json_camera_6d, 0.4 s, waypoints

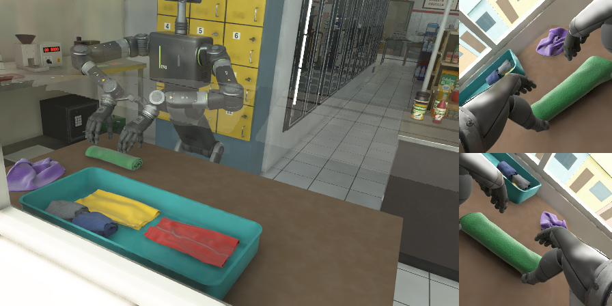R -534 -61 1557, -5 96 26, -32 23 -92, 83, tips 15 -2 125, 21 96 125, 4 96 125, -12 97 122, -27 95 107. L -402 -25 1497, -21 92 34, 57 -17 81, 83, tips 15 2 125, 21 -96 126, 4 -96 125, -13 -97 121, -27 -93 108. Base. Camera 1463, 9 -92 -38
{"right": {"position": [-0.534, -0.061, 1.557], "rotation": [0.946, 0.131, -0.296, -0.320, 0.234, -0.918], "gripper": 0.083, "thumb": [0.015, -0.002, 0.125], "index": [0.021, 0.096, 0.125], "middle": [0.004, 0.096, 0.125], "ring": [-0.012, 0.097, 0.122], "little": [-0.027, 0.095, 0.107]}, "left": {"position": [-0.402, -0.025, 1.497], "rotation": [-0.797, -0.360, 0.486, 0.568, -0.170, 0.805], "gripper": 0.083, "thumb": [0.015, 0.002, 0.125], "index": [0.021, -0.096, 0.126], "middle": [0.004, -0.096, 0.125], "ring": [-0.013, -0.097, 0.121], "little": [-0.027, -0.093, 0.108]}, "base": [0.000, 0.000, 0.000]}

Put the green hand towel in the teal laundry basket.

{"right": {"position": [-0.545, -0.022, 1.562], "rotation": [0.945, 0.133, -0.298, -0.324, 0.269, -0.907], "gripper": 0.083, "thumb": [0.015, -0.003, 0.125], "index": [0.021, 0.096, 0.125], "middle": [0.004, 0.096, 0.125], "ring": [-0.012, 0.097, 0.121], "little": [-0.027, 0.095, 0.107]}, "left": {"position": [-0.411, 0.014, 1.504], "rotation": [-0.795, -0.355, 0.491, 0.576, -0.191, 0.795], "gripper": 0.084, "thumb": [0.015, 0.003, 0.124], "index": [0.021, -0.096, 0.126], "middle": [0.004, -0.097, 0.125], "ring": [-0.013, -0.097, 0.121], "little": [-0.027, -0.097, 0.106]}, "base": [0.000, 0.000, 0.000]}
